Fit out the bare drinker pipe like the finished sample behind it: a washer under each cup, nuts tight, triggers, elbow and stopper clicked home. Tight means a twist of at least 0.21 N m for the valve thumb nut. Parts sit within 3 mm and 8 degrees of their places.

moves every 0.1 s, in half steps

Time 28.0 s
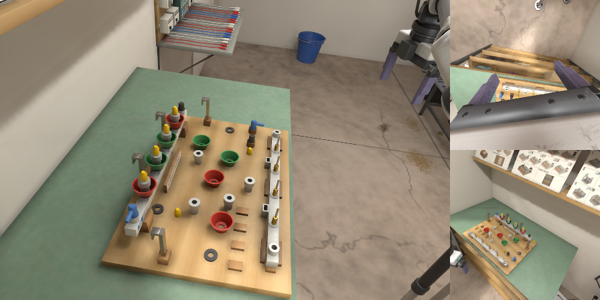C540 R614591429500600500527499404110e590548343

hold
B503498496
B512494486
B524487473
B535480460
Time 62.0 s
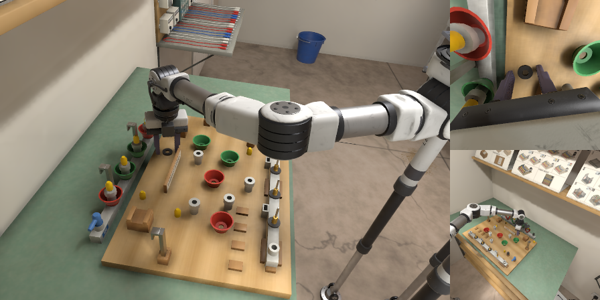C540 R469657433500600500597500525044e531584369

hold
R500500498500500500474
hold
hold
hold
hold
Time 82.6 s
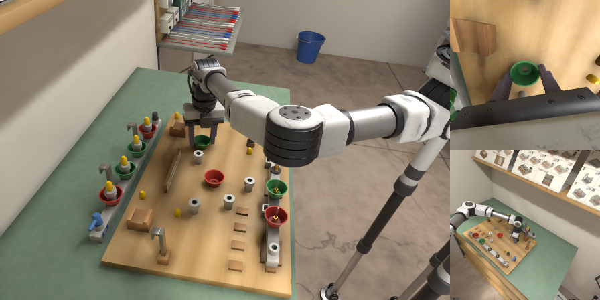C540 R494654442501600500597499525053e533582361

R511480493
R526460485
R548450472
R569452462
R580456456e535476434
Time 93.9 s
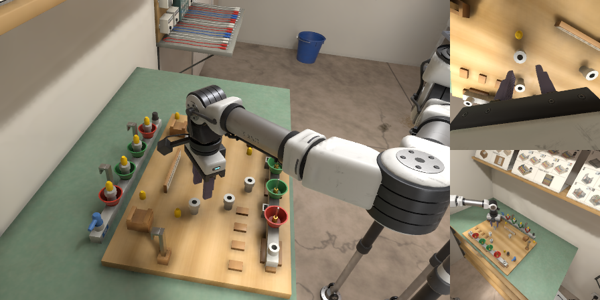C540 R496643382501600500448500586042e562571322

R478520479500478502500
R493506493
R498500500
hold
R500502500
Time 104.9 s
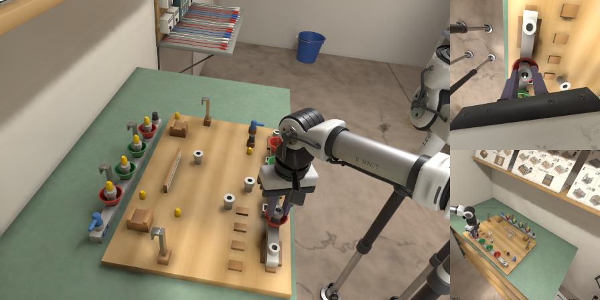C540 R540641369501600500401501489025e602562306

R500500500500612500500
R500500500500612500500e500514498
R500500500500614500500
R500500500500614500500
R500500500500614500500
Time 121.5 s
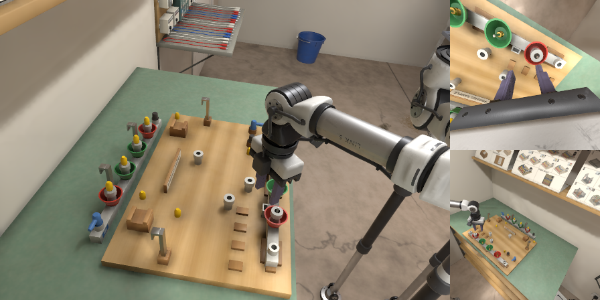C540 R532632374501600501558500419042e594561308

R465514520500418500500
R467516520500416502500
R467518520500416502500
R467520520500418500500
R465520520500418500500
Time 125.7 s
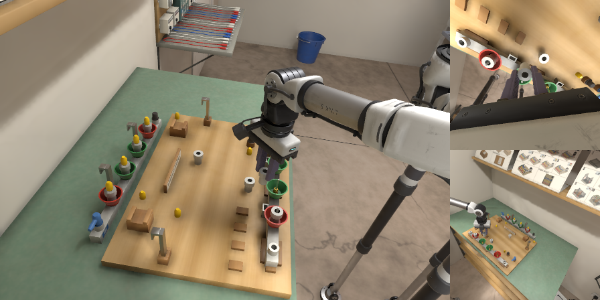C540 R534631389500600500435500576025e581552315

R533480508500416498500e517494494
R535482508500418498500e517490496
R533486508500420500500e513506492
R528496506500432500500e509508493
R520506504500448500500
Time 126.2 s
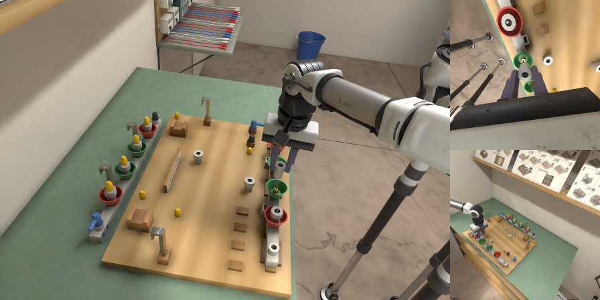C540 R542628391501600500402501517025e585552313

R512506503500470500500
hold
hold
hold
R498518498
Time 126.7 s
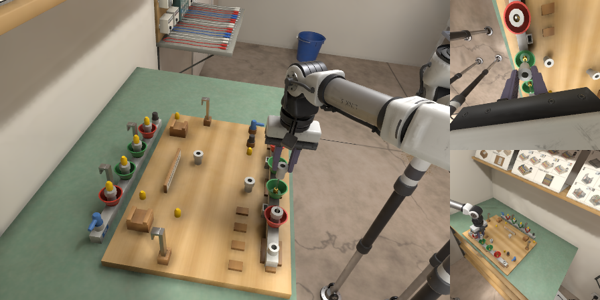C540 R543629391501600500400501509025e586551313

R498536498
R500548500
R500548500
R500542500
R500532500502508500500
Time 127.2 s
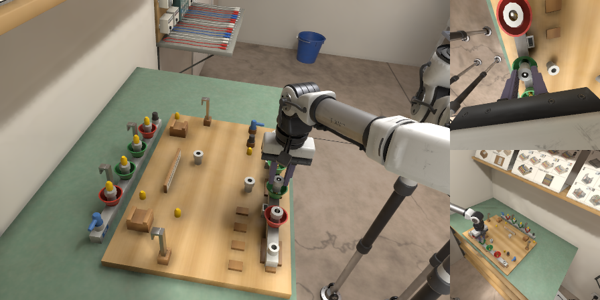C540 R543640391501600500400501510025e582556313

R500518500500546500500
R500506500500588500500
R500504500500610500500e501518496
R500504500498614500500
R500504500498614500500
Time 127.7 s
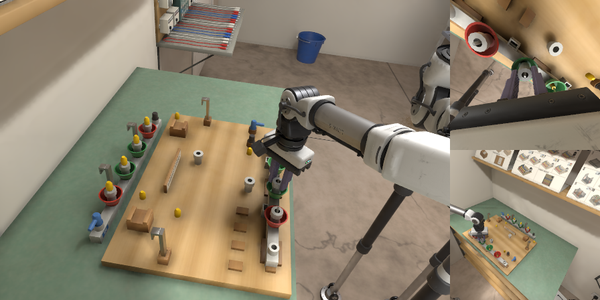C540 R543641391501600501440500580025e582559312

R500504500500614500500
R500504500500614500500
R500504500498614500500
R500504500500616500500e501514496
R500504500500616500500
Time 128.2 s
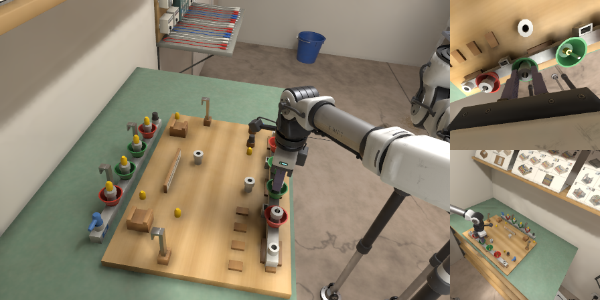C540 R543641391501600501539499592025e582561312

R500504500500614500500
R500504500500614500500
R500504500500614500500
R500504500500616500500
R500504500500616500500e501512496
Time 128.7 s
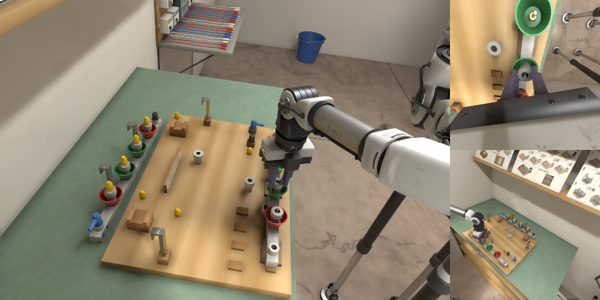C540 R543641391501600500599499512025e582563312

R500504498500614500500
R500504498500614500500
R500504498500614500500
R500504500500614500500
R500504500500614500500
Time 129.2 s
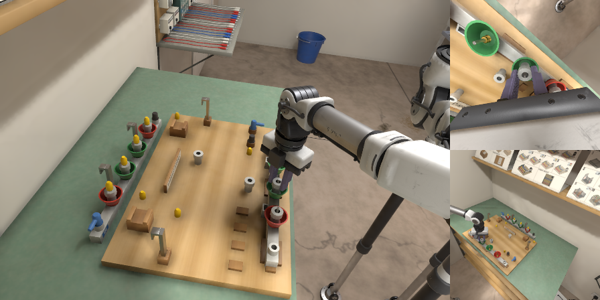C540 R543641391501600500561499421025e582564312

R500504498502616500500
R500504498502616500500e504514497
R500504498500614500500
R500504498500606500511
R500504498500568500500
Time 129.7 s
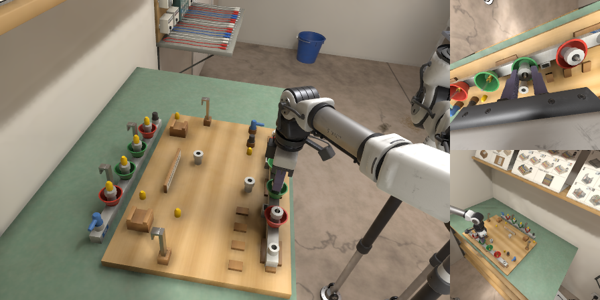C540 R543641391501600500468500405025e582565311

R500504498500526500500
hold
R500502500
hold
R500500500500494500500
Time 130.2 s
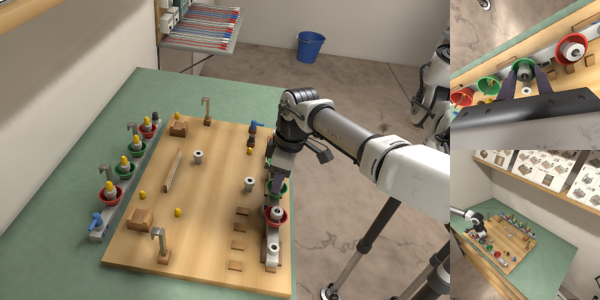C540 R543642391501600500463501407036e582566311

R500500500500454500500
R500500500500412500500
R500498500500392500500
R500498500500388500500
R500500500500386500500
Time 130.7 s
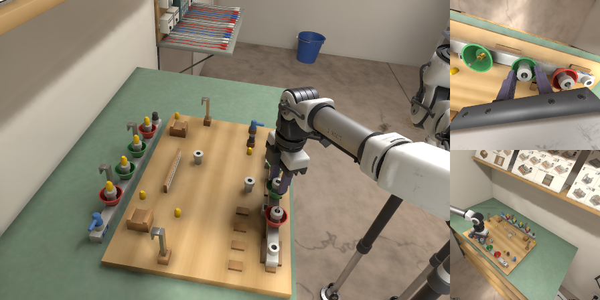C540 R543642391501600500544500410036e582564311

R500500502500386500500e500502498
R500500502500386500500
R500500500500386500500
R500500498500386500500
R500500500500386500500
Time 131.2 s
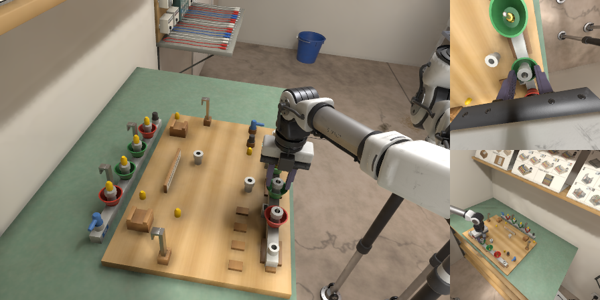C540 R543642391501600500600499494036e582564312

R500500500500388500500
R500500500500388500500
R500498500500386500500
R500498500500386500500
R500500500500386500500
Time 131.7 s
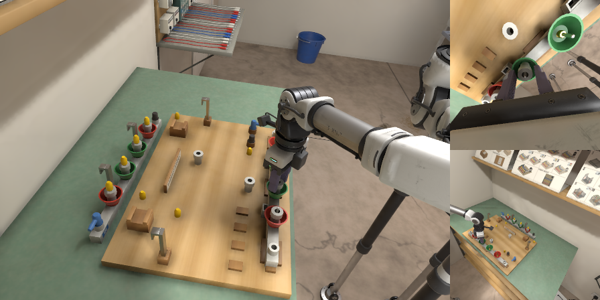C540 R543642391501600500556499583036e582562312

R500500500500386500500e502498498
R500500500500388500500
R500500500500388500500
R500500500500386500500
R500500500500386500500
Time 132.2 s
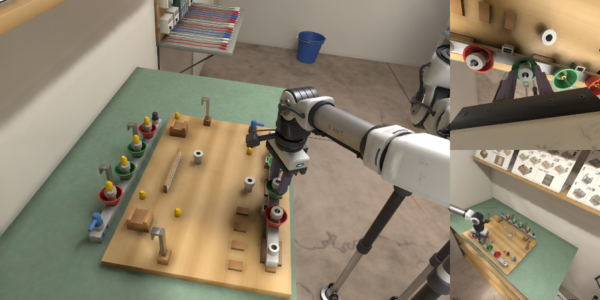C540 R543642391501600501456500590036e582560312

R500500500498388500500
R500500500498388500500
R500498500500386500500
R500498500500394500500e502498498
R500500500500432500500
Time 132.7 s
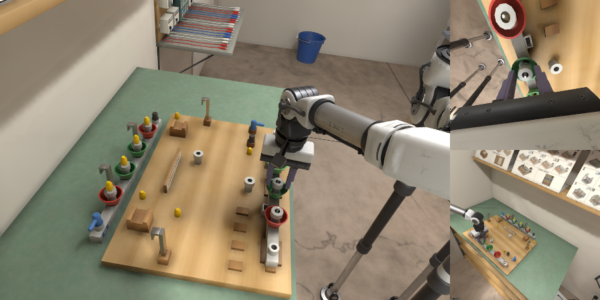C540 R543641391501600500401501514036e582557313

hold
R500500500500496500500
R500500500500500500482
hold
hold
hold
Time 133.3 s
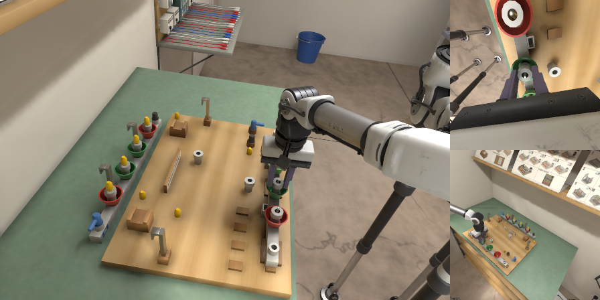C540 R543641391501600501400501509027e582558313

hold
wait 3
R500500500500546500500
R500500500500594500500
R500500500500612500500
R500500500500612500500
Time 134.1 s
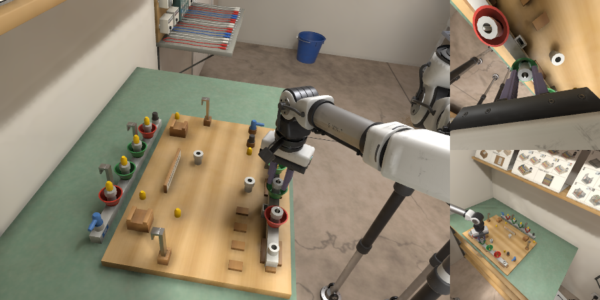C540 R543642391501600500419501558027e582559313

R500500500500614500500
R500500500500614500500
R500500500500614500500e501514496
R500500500500614500500
R500500500502614500500
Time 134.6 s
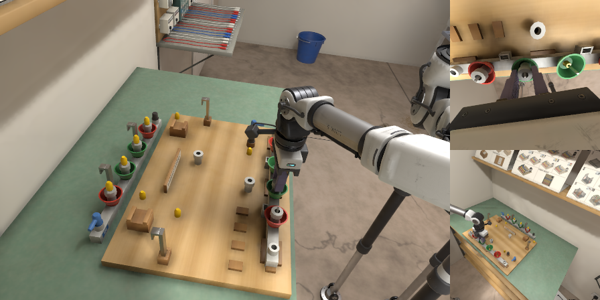C540 R543642391501600500510500600027e582561312

R500500500502612500500
R500500500500612500500
R500500500500614500500
R500500500500614500500e503514494
R500500498500614500500
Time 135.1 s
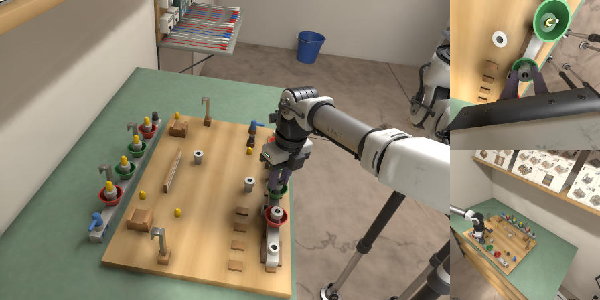C540 R543642391501600500591499542027e582563312

R500500498500614500500
R500500500500614500500
R500500500500614500500
R500500500500614500500
R500500500500612500500
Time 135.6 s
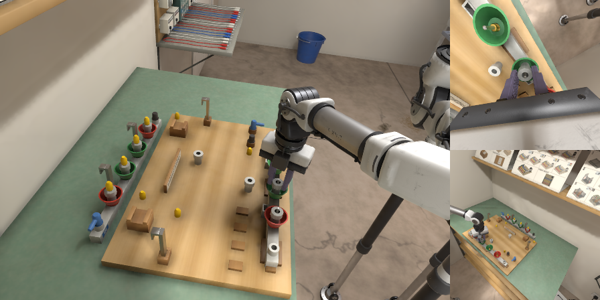C540 R543642391501600500582500442027e582564311

R500500500500612500500e500512498
R500500500500614500500
R500500500500614500500
R500500500500614500500
R500500500500606500510
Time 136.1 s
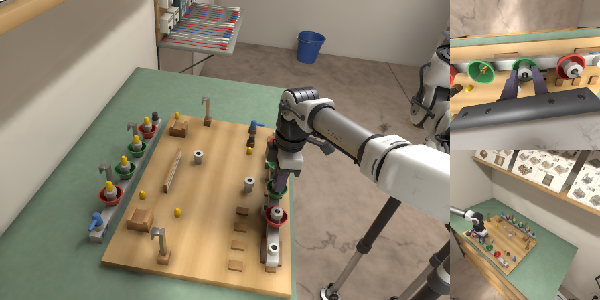C540 R543642391501600500492501400027e582566311

R500500500500568500500
hold
hold
R500500500500492500500
R500500500500454500500
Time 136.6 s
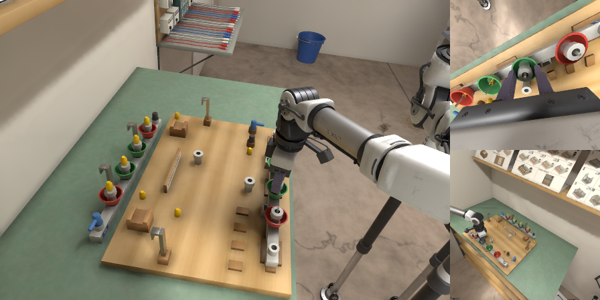C540 R543642391501600500464501407037e582566311

R500500500500412500500
R500500500500390500500e500502500
R500500500500386500500
R500500500500386500500
R500500500500388500500
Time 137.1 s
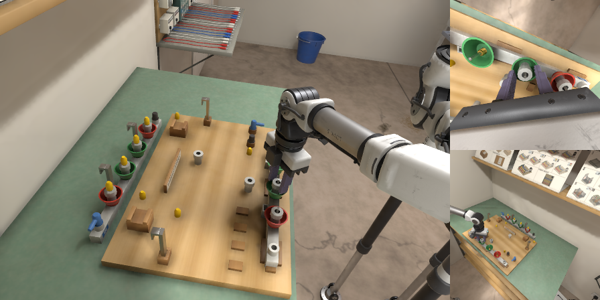C540 R543642391501600500554500416037e582565311

R500500500500388500500
R500500500500386500500
R500500500500386500500
R500500500502386500500
R500500500502386500500
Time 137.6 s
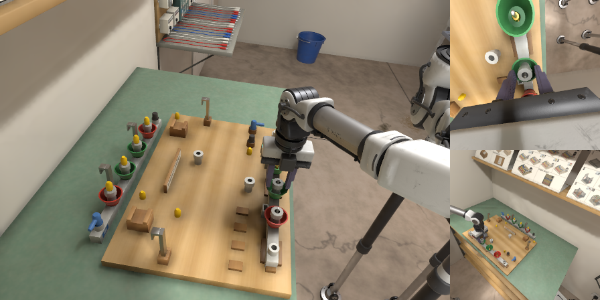C540 R543642391501600500600499504037e582563312

R500500500500388500500
R500500500500388500500
R500500500500386500500e500500500
R500500500500386500500
R500500502500386500500
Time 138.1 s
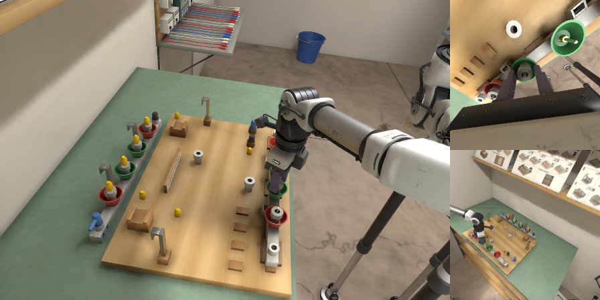C540 R543642391501600501547499588037e582562312

R500500500500386500500
R500500500500388500500
R500500500500388500500
R500500500500386500500
R500500500500386500500
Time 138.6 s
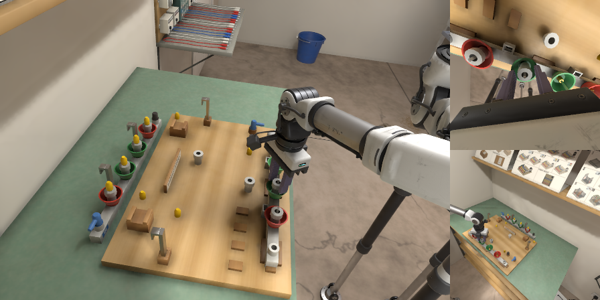C540 R543642391501600500447500585037e582560312

R500500500500386500500
R500500500500388500500
R500500500500394500500
R500500500500432498500
hold
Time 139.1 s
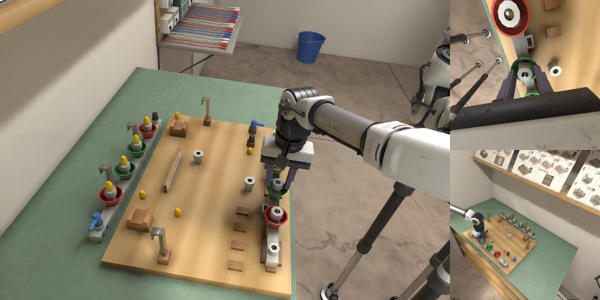C540 R543642391501600500401501511037e582558313

R500500500500496500500
R500500500500500502481
hold
hold
hold
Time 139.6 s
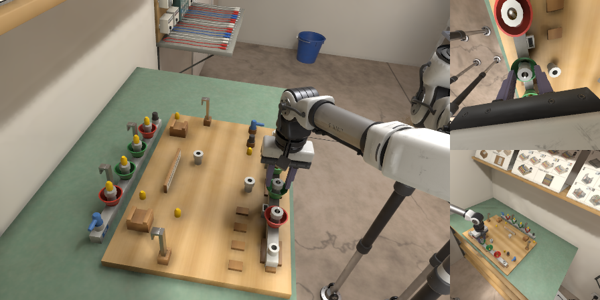C540 R543642391500600500400500509031e582558313

hold
hold
hold
hold
R500500500500546498500
R500500500500594498500e501512496
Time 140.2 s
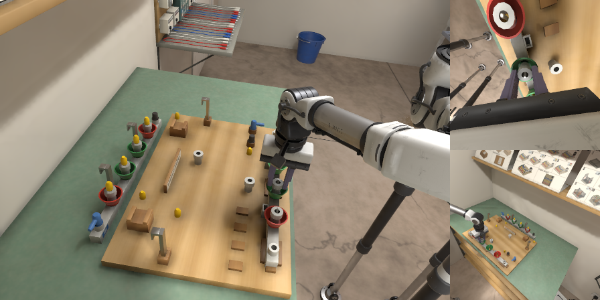C540 R543642391501600500405501531027e582558313

R500500500500612500500
R500500500500612500500
R500500500500614500500
R500500500500614500500
R500500500500614500500
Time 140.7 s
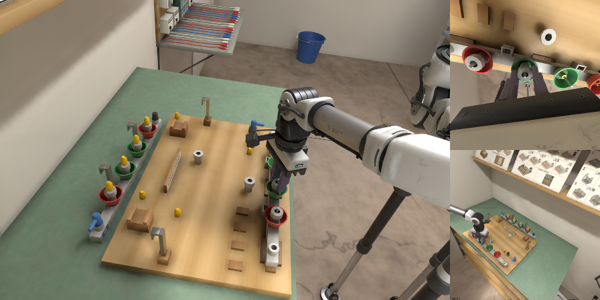C540 R543642391501600501478500598027e582560312

R500500500500614500500e498512498
R500500500500614502500
R500500500500614502500
R500500500500614500500
R500500502500612500500
